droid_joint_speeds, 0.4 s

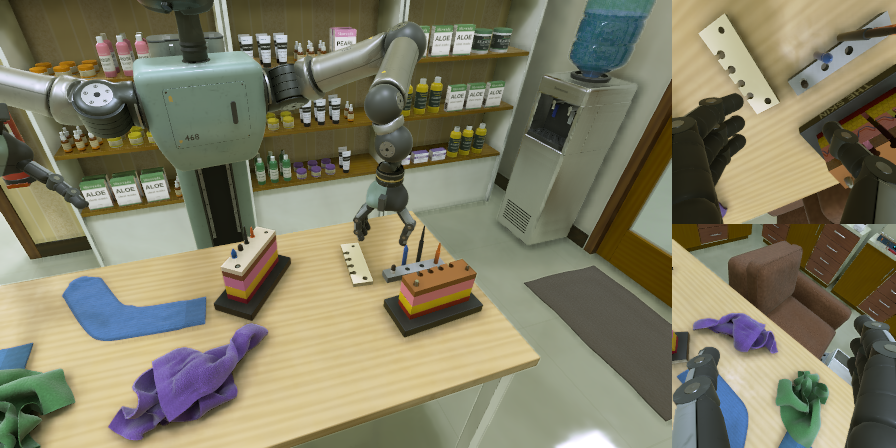R joints 54 117 -30 141 -36 5 -172, 478 -337 1163, 82 29 -50, 50 -79 36, 126, tips 0 -75 145, 23 74 147, 0 74 147, -23 74 147. L joints 125 45 -126 102 -74 21 5, 531 296 944, 0 0 -100, 74 67 0, 77, tips 0 48 145, 23 -47 147, 0 -47 147, -23 -47 147. Torso joints 659. Base. Camera 1118 -110 1481, -73 35 -58, 43 91 1

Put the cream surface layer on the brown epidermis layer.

[0.00, 0.00, 0.00, 0.00, 0.00, 0.00, 0.00, 0.00, 0.000, 0.000, 0.000, 0.000, 0.000, 0.000, 0.000, 0.000, 0.000, 0.000, 0.000, 0.000, -0.14, 0.18, 0.11, 0.49, 0.06, -0.28, 1.04, 0.38, 0.000, 0.000, 0.000, 0.000, 0.000, 0.000, 0.000, 0.000, 0.000, 0.000, 0.000, 0.000, 0.000, 0.000, 0.000, 0.000]
